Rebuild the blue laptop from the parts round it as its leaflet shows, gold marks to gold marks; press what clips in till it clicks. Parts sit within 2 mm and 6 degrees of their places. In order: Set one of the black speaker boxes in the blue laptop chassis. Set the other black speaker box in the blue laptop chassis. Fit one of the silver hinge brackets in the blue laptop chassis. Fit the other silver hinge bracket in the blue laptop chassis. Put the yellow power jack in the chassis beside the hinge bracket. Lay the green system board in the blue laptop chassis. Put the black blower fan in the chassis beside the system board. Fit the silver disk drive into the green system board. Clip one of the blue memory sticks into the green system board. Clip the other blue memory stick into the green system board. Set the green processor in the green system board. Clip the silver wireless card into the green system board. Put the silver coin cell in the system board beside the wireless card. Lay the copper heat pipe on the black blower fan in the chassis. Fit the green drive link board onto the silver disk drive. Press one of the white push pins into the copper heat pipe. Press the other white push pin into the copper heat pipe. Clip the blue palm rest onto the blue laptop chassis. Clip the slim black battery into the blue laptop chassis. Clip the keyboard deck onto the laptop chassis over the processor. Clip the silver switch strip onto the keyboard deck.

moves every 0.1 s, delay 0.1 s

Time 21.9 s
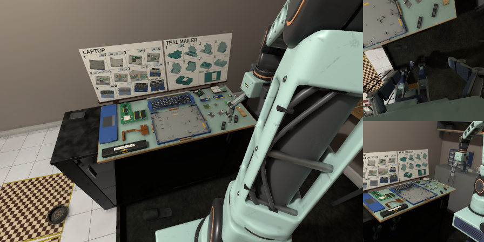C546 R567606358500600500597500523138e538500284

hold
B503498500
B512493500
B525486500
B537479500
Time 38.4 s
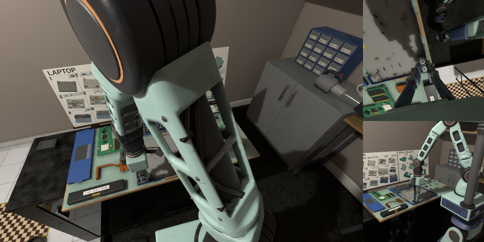C546 R468651322500600500529500404017e497507286

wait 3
R500504501
R501507503
R501508502
R500507501
R500505500
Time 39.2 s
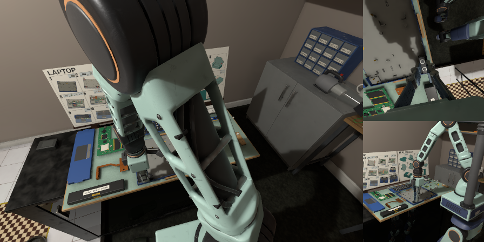C546 R468654323500600500529500404017e496508288

R500503500
hold
R500501500
hold
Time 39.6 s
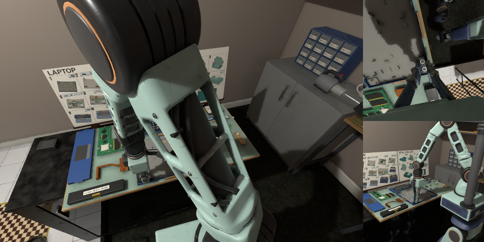C546 R468655323500600500529500404017e495509289

hold
R500500500500501500510
R500500500500501500507
hold
hold
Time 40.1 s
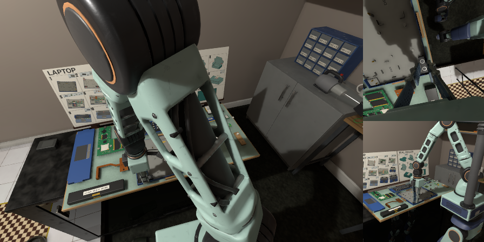C546 R468655323500600500528500404024e495509289

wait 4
R500501499
hold
hold
hold
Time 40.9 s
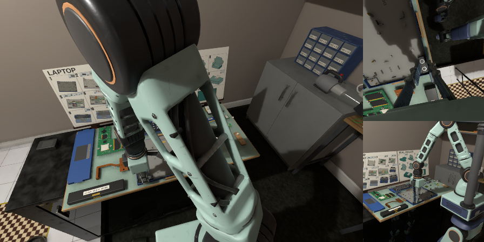C546 R468655323500600500528500404024e494509289

R500496500
R501491501500500500512
R509487506500499500500
R520486513
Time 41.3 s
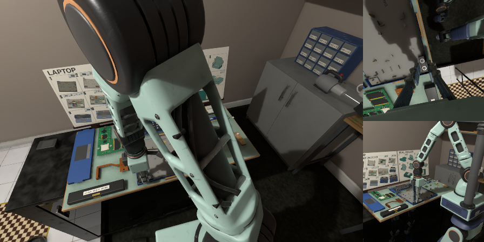C546 R468654323500600500528500404024e496508288

R533489522500498500500
R543494528500496500500
R547498530500494500500
R547500530500493500500
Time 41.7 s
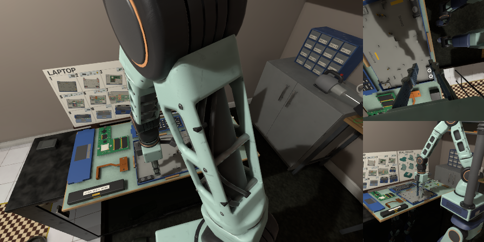C546 R482649332500600500532500405036e504505290

R548500531500493500500
R548500531500493499500
R548500531501492499500
R547501530501492499500
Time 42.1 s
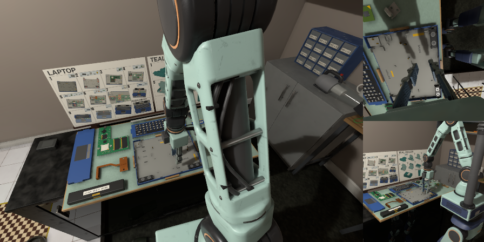C546 R502649345499600499542499409036e513506298

R547501530500493499500
R547500531500493499500
R547500530501493500500
R547500530501493500500
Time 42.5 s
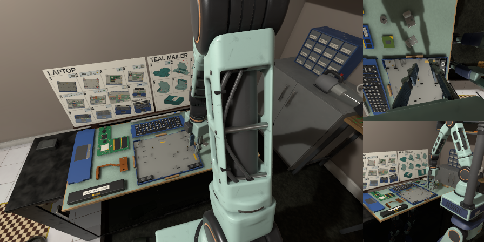C546 R523649358500600499552499414036e521509306

R546500530501494499500
R543501528500495499500
R536502523500496499500
R528503518e516509512
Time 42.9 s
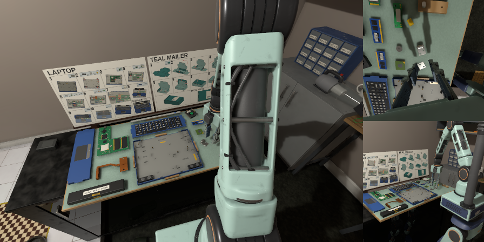C546 R543649371500600499559500420036e530513315

R517505511
R509507505501500500500
R502506502
R500503500
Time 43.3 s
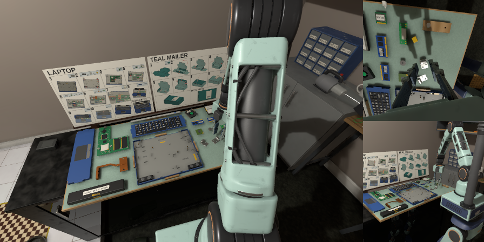C546 R551651376500600499561500421036e535517319

R500501500
hold
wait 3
R500504500
R500508500500501500500
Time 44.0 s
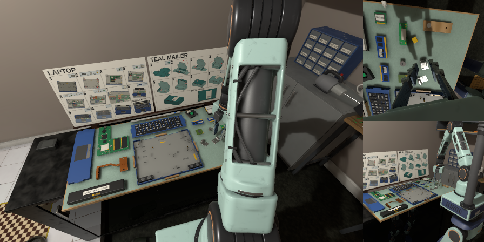C546 R551652377500600500561500421036e535517320

R500510500
R501509500
R501507500
R500505501
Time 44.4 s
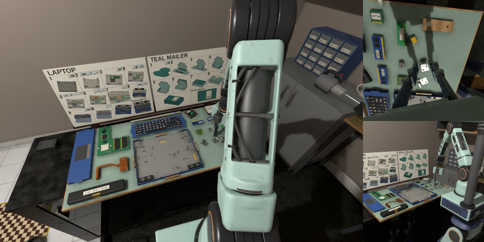C546 R551656376500600500560500420036e535519322

hold
hold
hold
R500500499500500500480
hold
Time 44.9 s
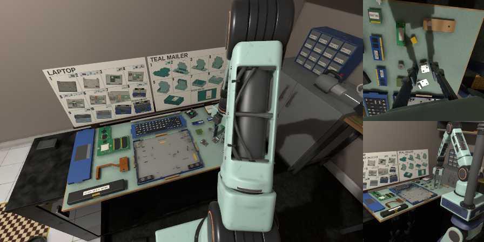C546 R551657377500600500560500420036e535520323

hold
hold
hold
hold
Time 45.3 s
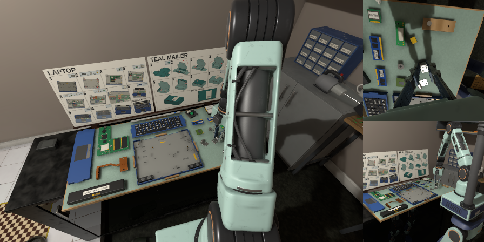C546 R551657377500600500560500420023e535520323

R500499500
R500496500500500500490
R499491501500499500500
R491485503500496500500
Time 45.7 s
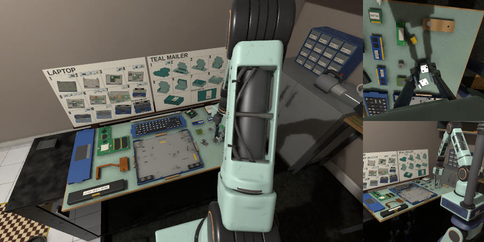C546 R551656376500600500560500420023e535519322

R483482505500491500500
R476486506500483500500
R472491508500476500500
R471496508499473500500
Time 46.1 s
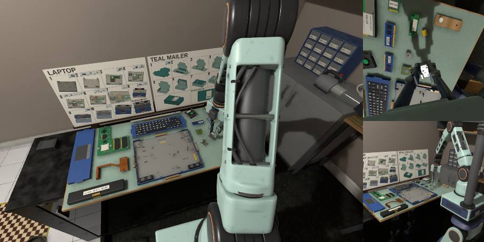C546 R543650379500600500575500433023e533516319

R472498508500473500500
R472499507500473500500
R472499507500473501500
R472500508500473501500
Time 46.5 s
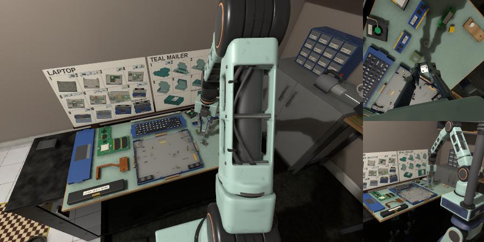C546 R531649382500600500595499468023e530517320

R472501508500473500500
R472500508501473500500
R472500508500474500500
R474502507500479501500
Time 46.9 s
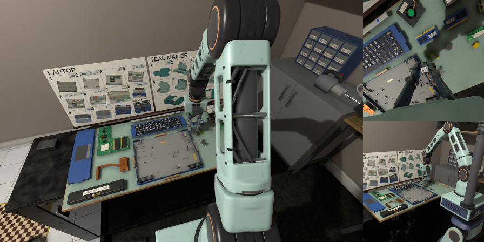C546 R519649386501600500600499509023e528519322

R476504507500485501500
R483506505500492500500
R490508502
R497506501
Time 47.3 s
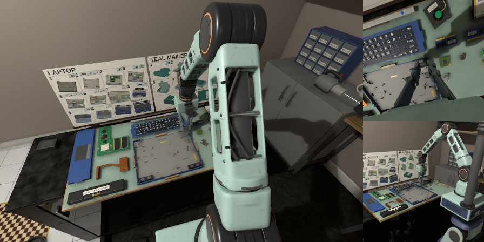C546 R510651388500600499596500528023e526522325

R500504500501500501500
hold
R500500500500500500500
hold
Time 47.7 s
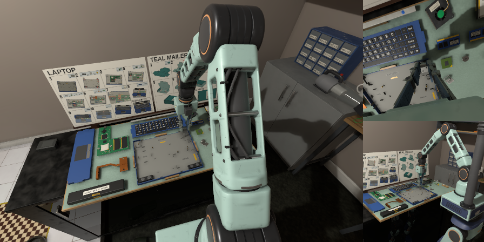C546 R509652388500600500596500528023e525522326

hold
hold
R501503500
R501505501500500499500
R501506501
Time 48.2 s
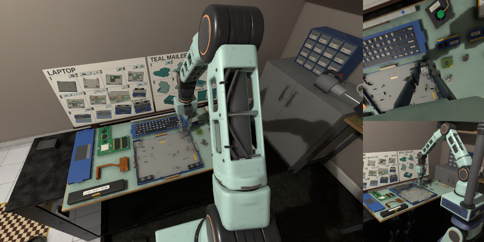C546 R509653388500600500596500528023e525523326

R500505500
R500504500
R500503500
hold
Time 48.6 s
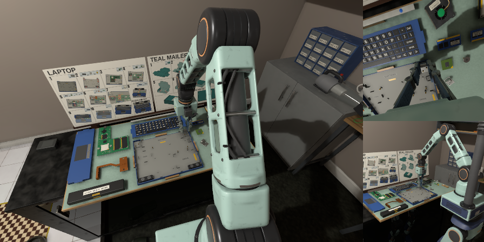C546 R510655388501600500596499528023e525524327

hold
hold
R500501500500500500510
R500501500500500500507
hold
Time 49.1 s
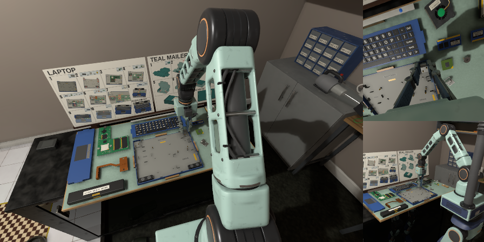C546 R510655388501600500596499528024e525524328

hold
hold
hold
R500496500
R501491499500499500500
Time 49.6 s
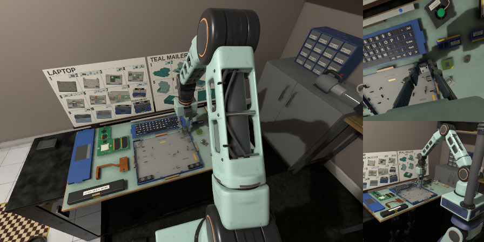C546 R510655388501600500596499528030e525524328

R508487494500496500500
R517486488500491500506
R524490483500485500500
R526495481500480500500
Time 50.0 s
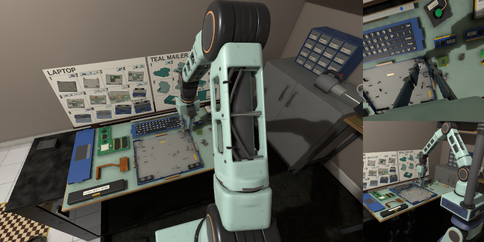C546 R513650386501600500594499535031e528520324

R527498481499478500500
R526499481499478500500
R524501483500481500500
R522503485500485500500
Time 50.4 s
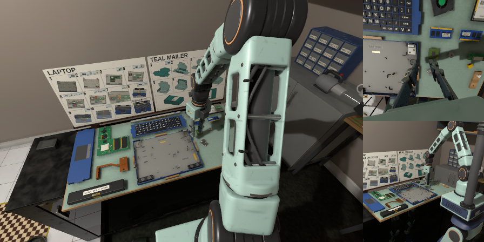C546 R525649377501600500578500562036e536516318

R515505489499492500500
R508506494499497500500
R503506498
R502504500
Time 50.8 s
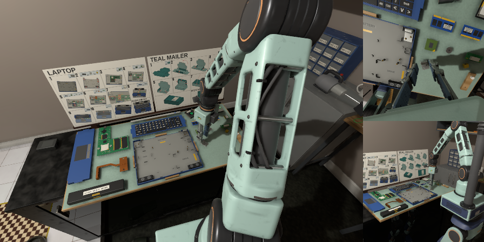C546 R531651373500600500568500573036e540514316

hold
R500500500
hold
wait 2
R500504500
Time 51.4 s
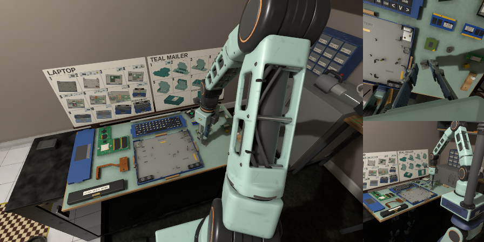C546 R532652373500600499569500573036e540515317

R500508499501500500500
R500510500
R500509500
R500507500
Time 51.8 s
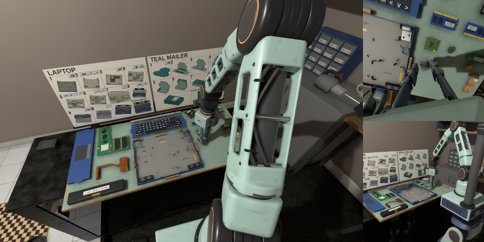C546 R532655372500600500569500573036e540516318

R500505500
hold
R500501500
hold
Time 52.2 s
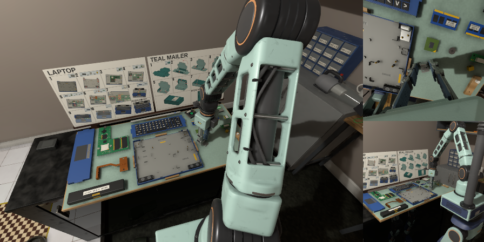C546 R532657372500600500569500573036e540517320

hold
R500500500500500500480
hold
hold
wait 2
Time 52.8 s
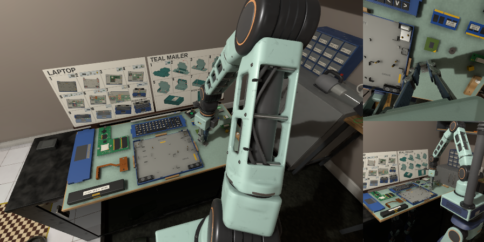C546 R532657372500600500569500573023e540517320

hold
R500497500
R500493500500500500490
R495488499
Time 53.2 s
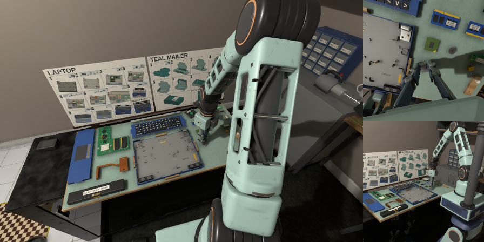C546 R532657372500600500569500573023e540517319

R486482499500501500500
R472481500500503500500
R457486499499507500500
R448492499500509500500
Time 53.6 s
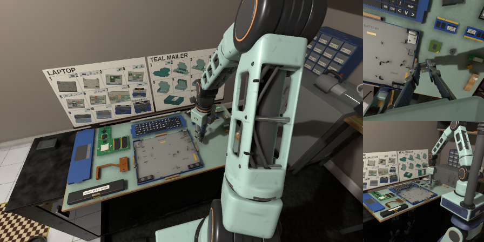C546 R526650372500600500570500571023e537514316

R445496499500511500500
R446499499500512500500
R447500499500511500500
R446500499500511501500
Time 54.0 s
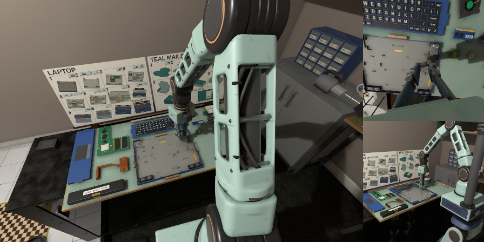C546 R503648372501600500581499559023e525514316

R445500498500512501500
R445501498500512501500
R445500499500512500500
R446500499500511500500
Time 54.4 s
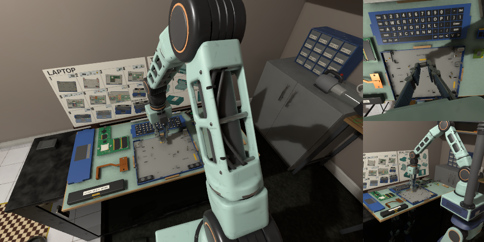C546 R479648371501600500590499544023e512517317

R447500499501510501500
R453502499501508501500
R462505499500505501500
R474508500
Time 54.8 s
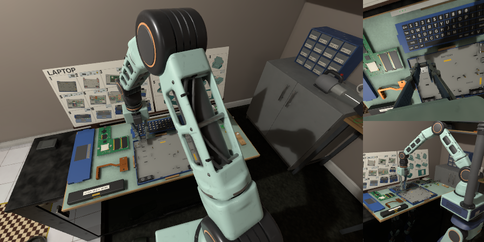C546 R457648370501600500595499530023e499523318

R488509500
R495507500
R499505500
R500503500
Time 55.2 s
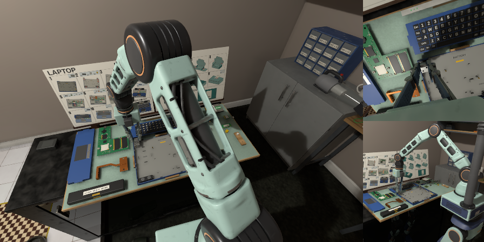C546 R449651370501600500596500529023e495527319

hold
hold
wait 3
R500502500500501499500
R500505500
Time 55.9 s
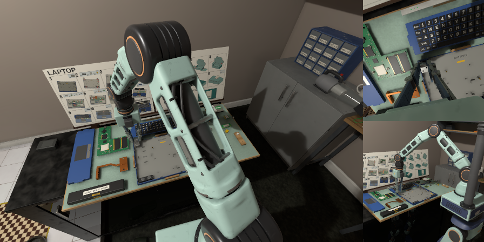C546 R449652370500600500596500529023e494527319

R500507500
R500506501
R500504500
R500502500
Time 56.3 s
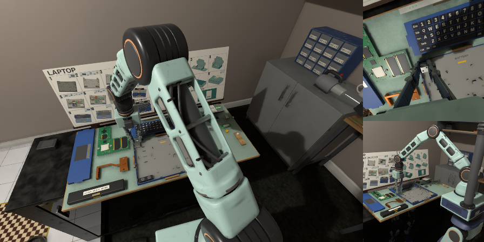C546 R449655370501600500596499528023e493529320

hold
R500501500
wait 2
R500501500500500500510
R500501500500500500507
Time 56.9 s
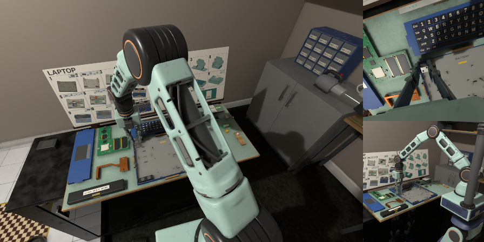C546 R449655371501600500596499528023e493529320

hold
hold
hold
hold
R500496500
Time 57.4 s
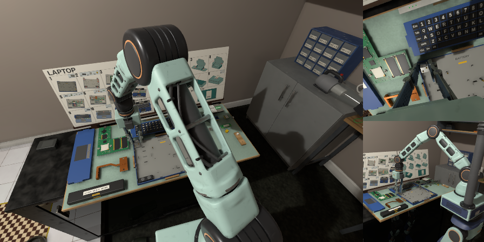C546 R449655371501600500596499528030e493529320

R502491500
R510485501
R521482503500499500497
R537485506500497500497
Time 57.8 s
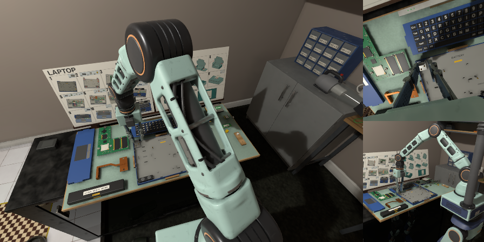C546 R452650371501600500596499528030e495526319

R550491508500495500500
R559496509500493500500
R562499509500491500500
R562500509500490500500
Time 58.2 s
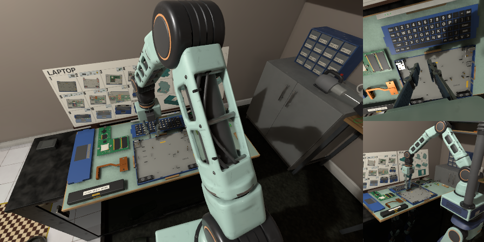C546 R474647374501600501593499536027e507520318

R562499510500489499500
R563499510500489499500
R563500509500490499500e535497503
R563500509500490499500e535499503
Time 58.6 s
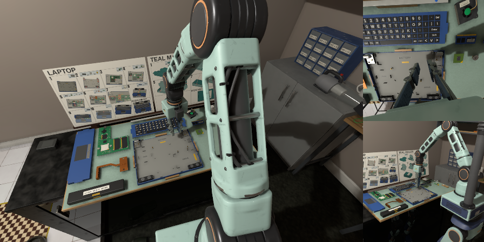C546 R502647378501600501586499551027e522516318

R563500510500490500500e533500501
R563500509500490500500
R562500509500490499500
R562500510500490499500
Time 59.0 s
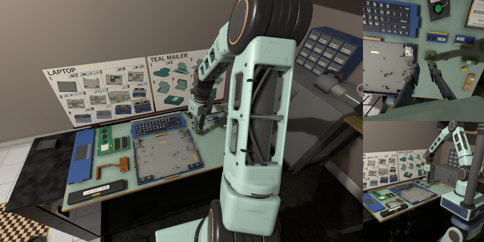C546 R529647382500600500577500563027e537516319

R562500509499490499500
R558500508500492500500
R552501508500494500500
R543504506500496499500
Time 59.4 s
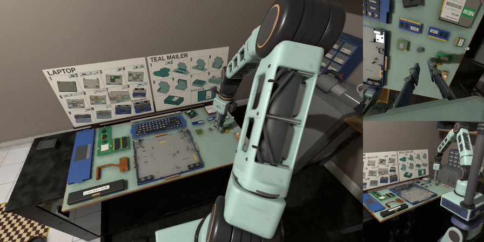C546 R555647386500600500568500573027e550519320

R531508505
R518509503
R509509502
R502507500
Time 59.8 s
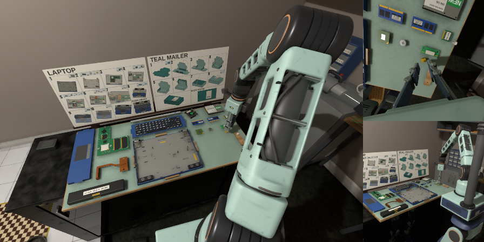C546 R567650388501600500566500575027e557523322

R500504500
hold
hold
hold
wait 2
